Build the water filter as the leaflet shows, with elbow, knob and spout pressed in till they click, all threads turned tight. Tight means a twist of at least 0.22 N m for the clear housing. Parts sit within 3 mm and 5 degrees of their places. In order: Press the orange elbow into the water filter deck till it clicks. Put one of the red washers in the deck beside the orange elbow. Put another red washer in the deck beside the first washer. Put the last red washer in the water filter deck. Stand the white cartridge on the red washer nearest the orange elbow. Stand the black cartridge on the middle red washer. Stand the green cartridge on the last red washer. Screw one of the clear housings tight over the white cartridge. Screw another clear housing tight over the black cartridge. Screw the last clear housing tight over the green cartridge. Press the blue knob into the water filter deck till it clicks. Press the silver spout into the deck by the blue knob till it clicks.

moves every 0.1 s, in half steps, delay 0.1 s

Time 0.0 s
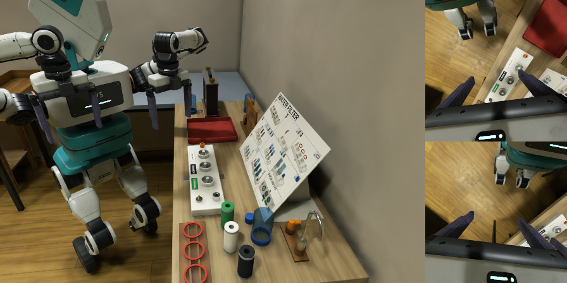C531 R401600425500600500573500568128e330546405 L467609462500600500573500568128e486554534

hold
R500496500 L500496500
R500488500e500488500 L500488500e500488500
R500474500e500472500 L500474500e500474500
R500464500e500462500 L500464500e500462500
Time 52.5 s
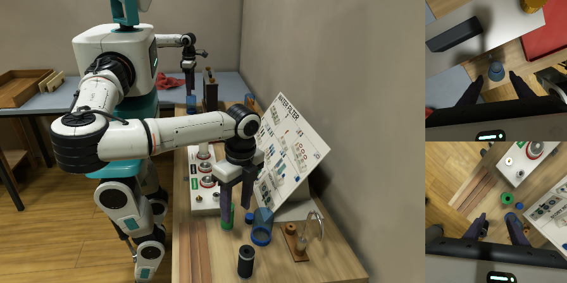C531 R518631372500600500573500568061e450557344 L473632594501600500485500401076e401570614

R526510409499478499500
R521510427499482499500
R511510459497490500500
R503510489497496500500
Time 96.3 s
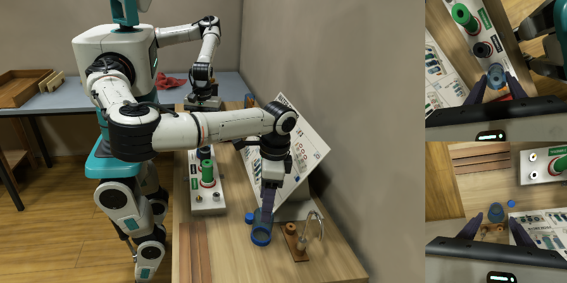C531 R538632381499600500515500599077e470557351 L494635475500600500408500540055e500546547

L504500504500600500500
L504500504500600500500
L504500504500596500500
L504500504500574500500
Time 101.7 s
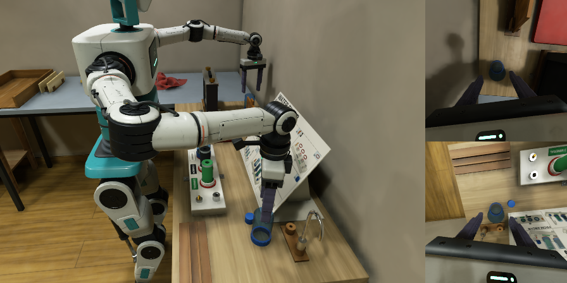C531 R538632381499600500515500599077e470557351 L555632599500600500406500466077e480555593

L496522493500496500500
L496534496500496500500
L499542499
L501538499
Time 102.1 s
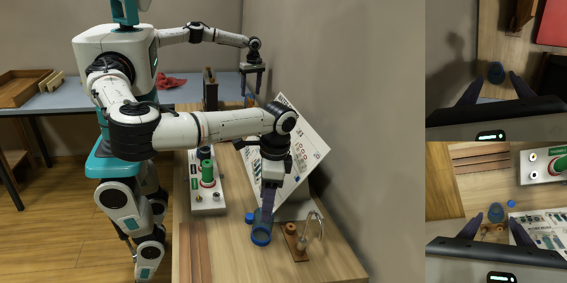C531 R538632381499600500515500599077e470557351 L554638598500600500407500464077e480556593

L501526499
L500514500
hold
hold
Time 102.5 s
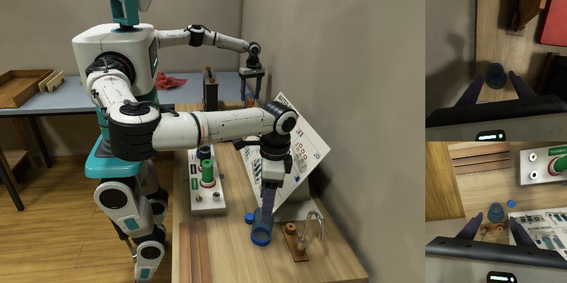C531 R538632381499600500515500599077e470557351 L554643598500600500407500464077e481560593

L500498500500500500472
hold
L500500500
hold
hold
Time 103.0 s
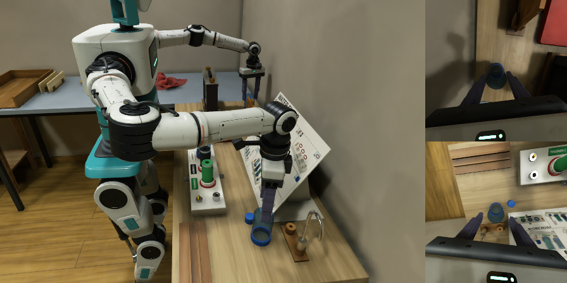C531 R538632381499600500515500599077e470557351 L554643598500600500407500464055e481560593

hold
hold
L500500500500500500492
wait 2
Re500502500 L490482490500492500500e491480508
L478462474500482500500
L460454452500476500500
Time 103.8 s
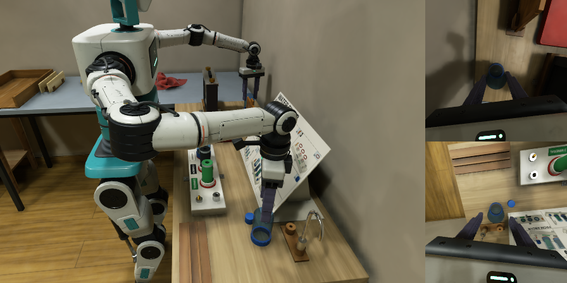C531 R538632381499600500515500599077e470557351 L554642597500600500408500461055e480558594

L446458435499472501500
L442460425499468501500
L441462421499466501500
L444464418499464501500
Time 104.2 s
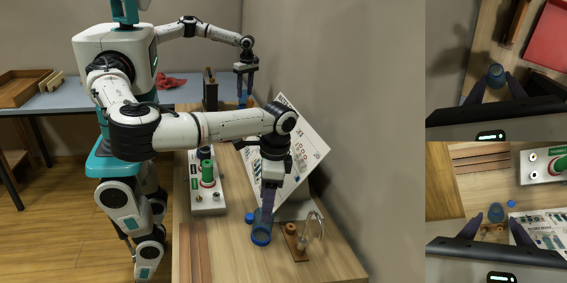C531 R538632381499600500515500599077e470557351 L543632584501600501418501443055e471550601

L448464414497462503500e489474503
Re499500499 L452466410497462503500e500474494
L457468409500462503500e509478489
L461470407499460501500e513474485
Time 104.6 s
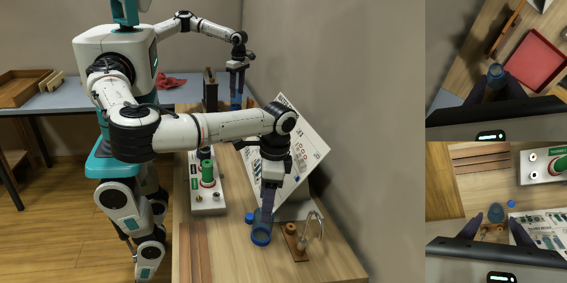C531 R538632381499600500515500599077e470557351 L530624563500600500440500420055e468544602

L462474406499458501500
L465474406499458501500
L468474403500460500500
L470476402500460500500
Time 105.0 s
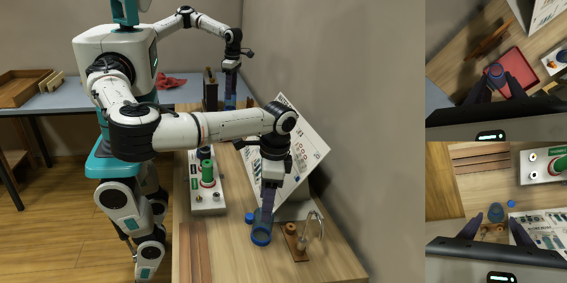C531 R538632381499600500515500599077e470557351 L523618544500600500464500407055e472539598

L471476403499458501500
L471478403497458500500e535468447
L472478402497460500500
L472476402500460500500
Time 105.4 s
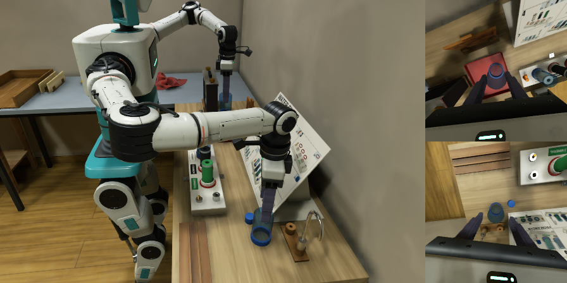C531 R538632381499600500515500599077e470557351 L516613523500600500495500400055e480533587

L474476403500460500500
L474476403499460501500
L472478402497460500500
L472480402499460499500e516468415
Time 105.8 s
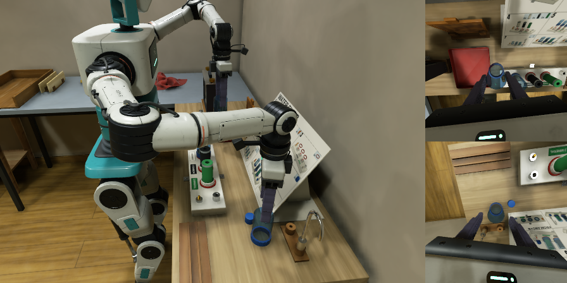C531 R538632381499600500515500599077e470557351 L510608501500600500525500403055e488526571

L472480402500460500500e510468410
L471486400499462501500
L470494402497464500500
L470504402499464499500
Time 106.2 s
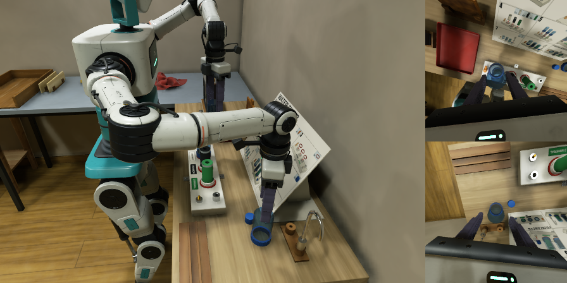C531 R538632381499600500515500599077e470557351 L504604479500600500553500415055e491520551

L471512406499466499500
L476526420499468499500
L481534443499472501500
L491528470499484501500
